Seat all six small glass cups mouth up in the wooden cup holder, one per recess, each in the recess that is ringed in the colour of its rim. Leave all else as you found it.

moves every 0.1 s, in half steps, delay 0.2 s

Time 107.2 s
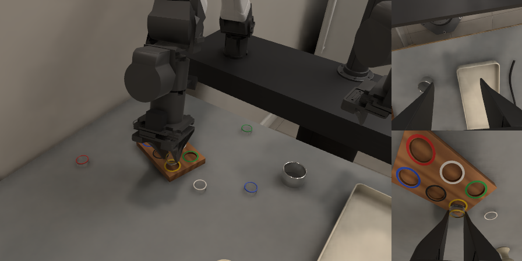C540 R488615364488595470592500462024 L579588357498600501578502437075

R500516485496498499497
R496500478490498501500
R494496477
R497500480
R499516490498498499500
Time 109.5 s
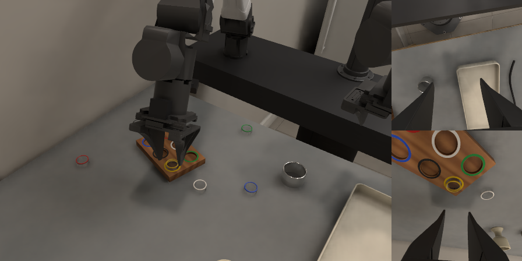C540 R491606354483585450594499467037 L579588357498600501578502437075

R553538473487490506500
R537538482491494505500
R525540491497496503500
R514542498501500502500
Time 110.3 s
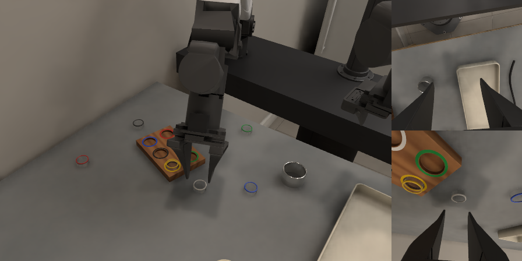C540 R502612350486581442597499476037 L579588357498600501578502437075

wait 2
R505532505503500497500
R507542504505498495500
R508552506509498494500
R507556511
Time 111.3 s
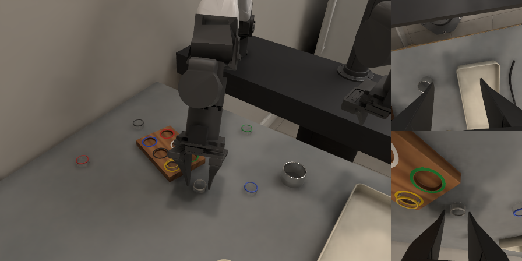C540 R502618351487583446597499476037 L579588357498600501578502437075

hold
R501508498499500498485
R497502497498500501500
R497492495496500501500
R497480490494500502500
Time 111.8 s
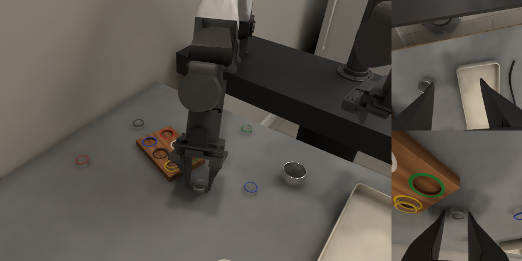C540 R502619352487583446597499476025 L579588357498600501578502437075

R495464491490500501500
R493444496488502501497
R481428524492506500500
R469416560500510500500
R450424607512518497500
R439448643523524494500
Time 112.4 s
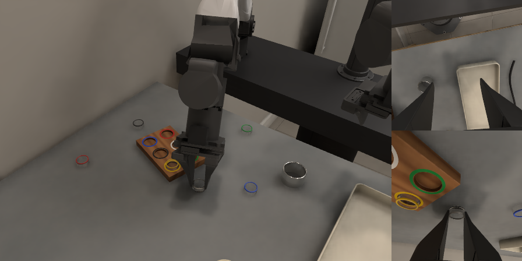C540 R501614351486581444597499475024 L579588357498600501578502437075

R445486658535524491500
R463522655540520487500
R484552635543514484500
R500566610541508485500
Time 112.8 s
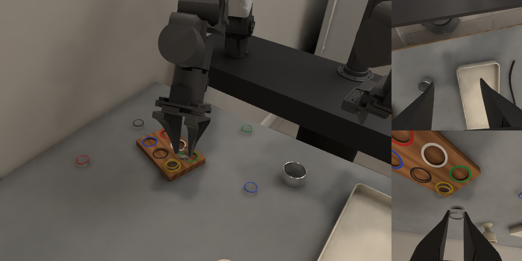C540 R491605365481584449593499464024 L579588357498600501578502437075

R509558578534504487500
R510550553526502489500
hold
hold
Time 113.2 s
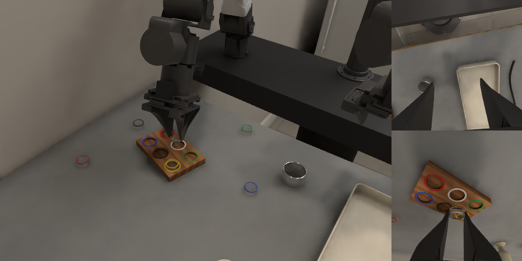C540 R489610377483591462591500459024 L579588357498600501578502437075

R505524526
hold
hold
R496524509506500498500
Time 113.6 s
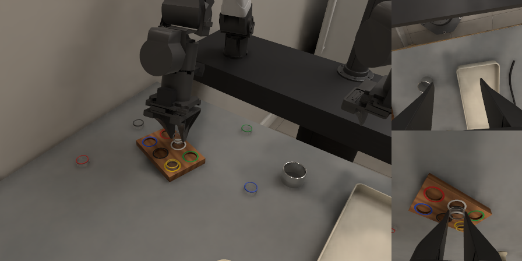C540 R490613379484593466591500459024 L579588357498600501578502437075

R492528502504502501500
R492538502506502500500
R495542503506502500500
R495536503506502500500
R494526502
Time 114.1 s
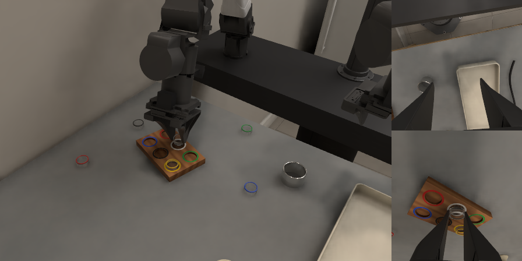C540 R490616380485594468591501459025 L579588357498600501578502437075

R490510494499500502500
R486496485493500506500
R485492483491500506500
R486494485
R489510489495502505500
R491526496501502502500
R492530502504502501500
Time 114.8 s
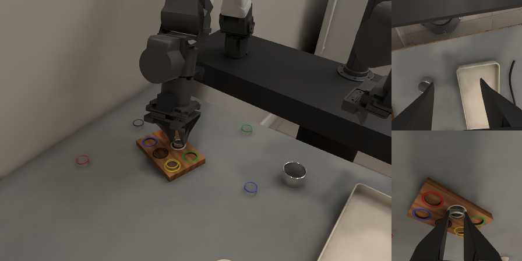C540 R490615379484593467591501459024 L579588357498600501578502437075

hold
hold
hold
R494504500501500502513
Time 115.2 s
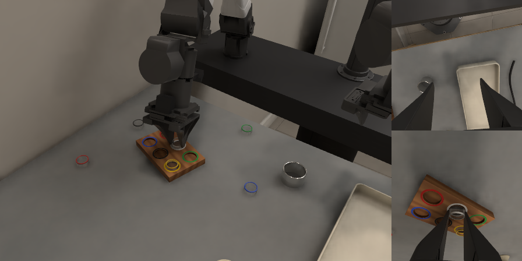C540 R490616378484593466591501459024 L579588357498600501578502437075

R492486494495500503500
R489468489489500505500
R484452486484502509500
R466434482472506512500
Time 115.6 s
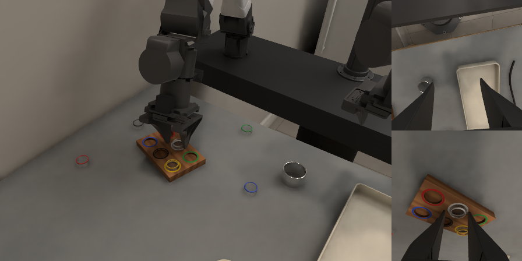C540 R489616378484593466591501459037 L579588357498600501578502437075

R442422485461510517500
R415434508458520520500
R394456537460528521500
R388476561466534520500
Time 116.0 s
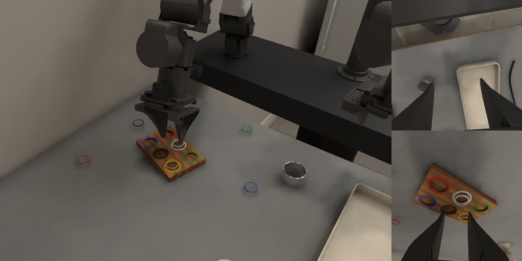C540 R484608377478587456589500455037 L579588357498600501578502437075

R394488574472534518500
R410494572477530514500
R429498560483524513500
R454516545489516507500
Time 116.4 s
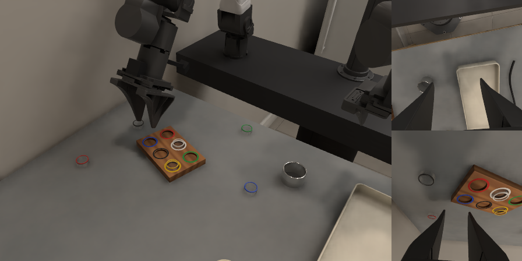C540 R469608389464581453579500439037 L579588357498600501578502437075

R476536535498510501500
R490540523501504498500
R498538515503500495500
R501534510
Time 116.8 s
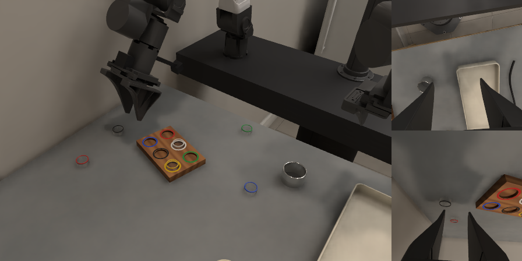C540 R464610396458579455573500432037 L579588357498600501578502437075

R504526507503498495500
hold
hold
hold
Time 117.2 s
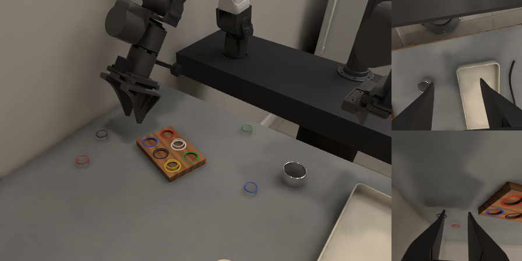C540 R463613396459580456573500432037 L579588357498600501578502437075

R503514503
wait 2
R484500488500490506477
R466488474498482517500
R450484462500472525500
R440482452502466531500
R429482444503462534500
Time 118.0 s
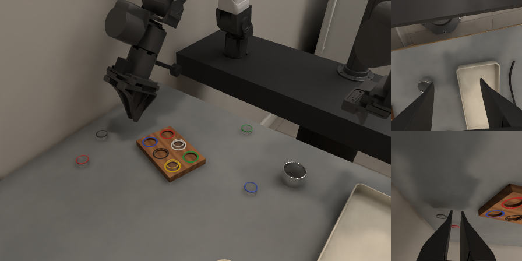C540 R462613396459580456576503435014 L579588357498600501578502437075

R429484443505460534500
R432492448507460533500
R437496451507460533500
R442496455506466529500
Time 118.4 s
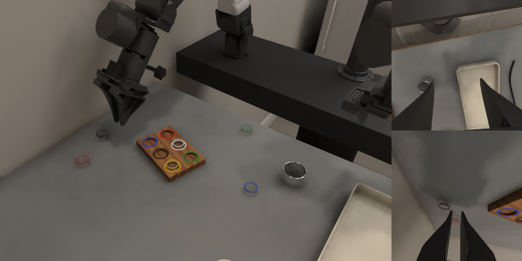C540 R455612390456576452583514447014 L579588357498600501578502437075

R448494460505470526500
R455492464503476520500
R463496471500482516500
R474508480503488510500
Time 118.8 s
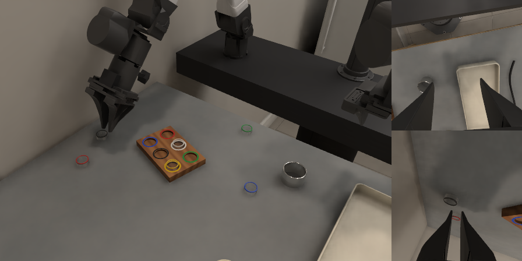C540 R449613386455573449588525459014 L579588357498600501578502437075

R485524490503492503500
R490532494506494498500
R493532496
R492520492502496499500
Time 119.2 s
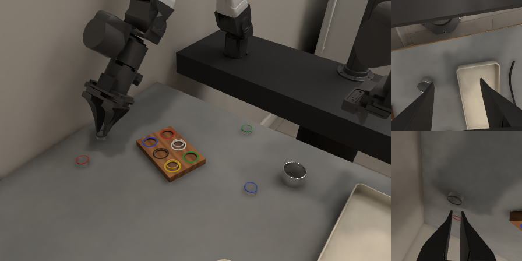C540 R448615385456574449589528463014 L579588357498600501578502437075

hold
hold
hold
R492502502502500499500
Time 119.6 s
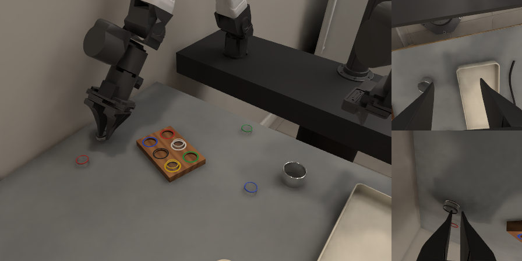C540 R448617386457575450589528464014 L579588357498600501578502437075

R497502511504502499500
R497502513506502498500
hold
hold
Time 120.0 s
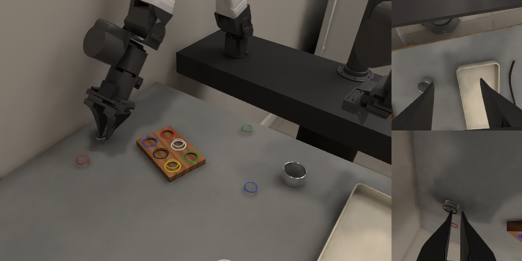C540 R448617386456575450589528464014 L579588357498600501578502437075

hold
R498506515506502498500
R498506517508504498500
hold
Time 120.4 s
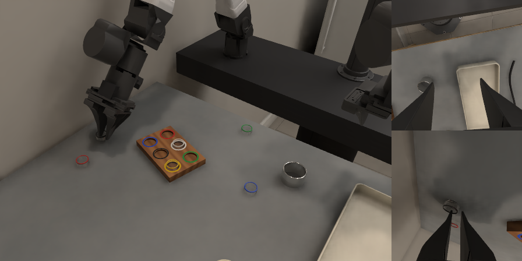C540 R448617386456575451589528464014 L579588357498600501578502437075

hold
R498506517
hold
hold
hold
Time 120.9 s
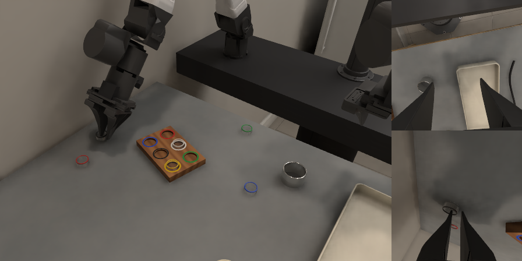C540 R449618387457576452589528464014 L579588357498600501578502437075

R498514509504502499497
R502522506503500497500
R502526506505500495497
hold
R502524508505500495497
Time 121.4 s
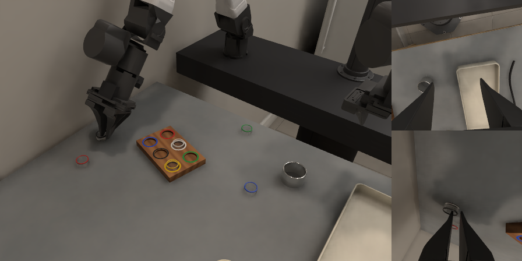C540 R449618387456576452589528464006 L579588357498600501578502437075

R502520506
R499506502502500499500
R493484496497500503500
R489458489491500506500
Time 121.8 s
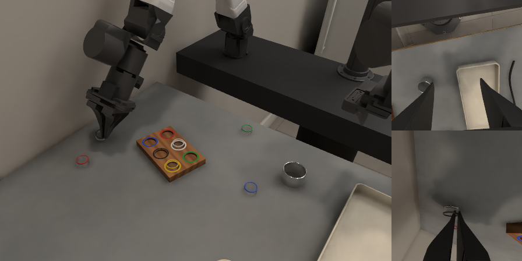C540 R449618387456576452589528464004 L579588357498600501578502437075

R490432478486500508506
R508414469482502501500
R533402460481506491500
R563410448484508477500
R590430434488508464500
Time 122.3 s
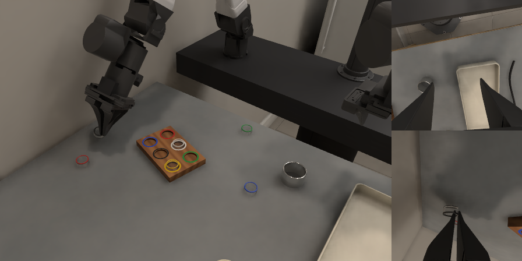C540 R449612385455573449588527462004 L579588357498600501578502437075

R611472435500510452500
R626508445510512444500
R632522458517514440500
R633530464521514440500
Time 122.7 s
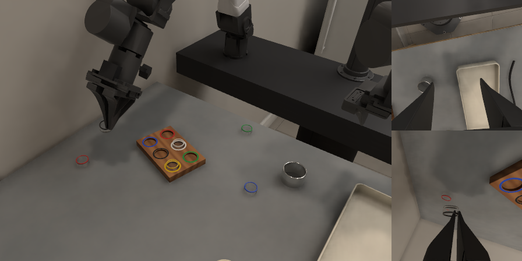C540 R460603375464576446590514459004 L579588357498600501578502437075

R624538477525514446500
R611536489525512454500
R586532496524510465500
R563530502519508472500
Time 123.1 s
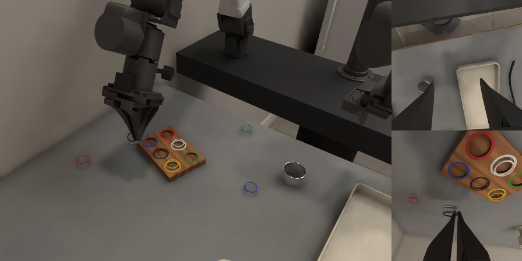C540 R475606369479586453590498456004 L579588357498600501578502437075

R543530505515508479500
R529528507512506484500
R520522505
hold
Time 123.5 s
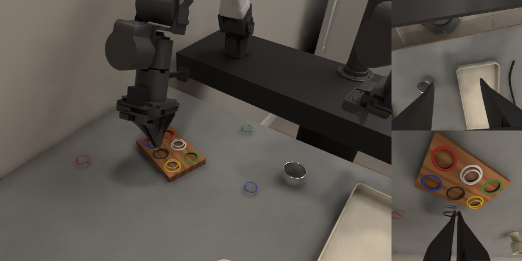C540 R482609369486591460588493453004 L579588357498600501578502437075

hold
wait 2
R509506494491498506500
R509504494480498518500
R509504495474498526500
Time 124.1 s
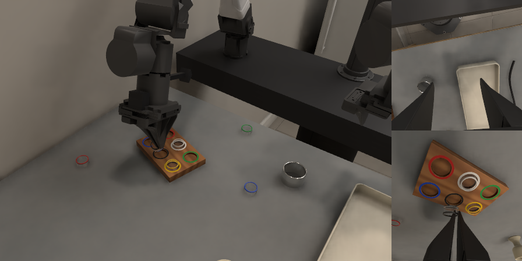C540 R482611370487592462588493452004 L579588357498600501578502437075

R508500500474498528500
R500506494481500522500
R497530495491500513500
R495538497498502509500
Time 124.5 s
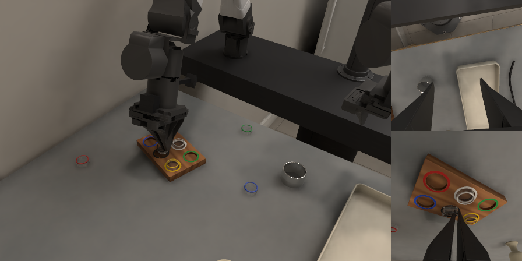C540 R486614373482588457589495454004 L579588357498600501578502437075

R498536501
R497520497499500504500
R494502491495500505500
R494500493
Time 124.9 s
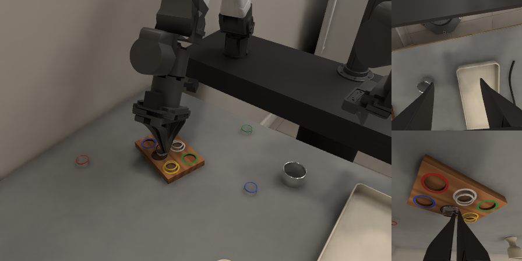C540 R484614371478585452589497454004 L579588357498600501578502437075

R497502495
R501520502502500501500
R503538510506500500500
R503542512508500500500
